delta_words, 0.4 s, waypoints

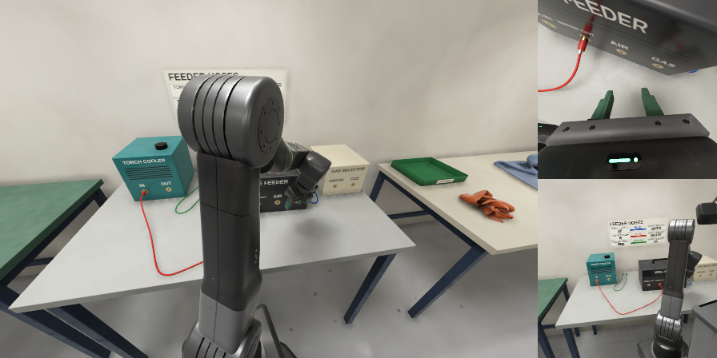R 98 479 544, -20 93 31, 84 0 54, 50. Base. Camera 600, 0 55 83, 100 0 0

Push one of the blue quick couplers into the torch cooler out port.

R right 77 down 14 away 15 tipnear 1 ccw 17 tipright 1 B500500500
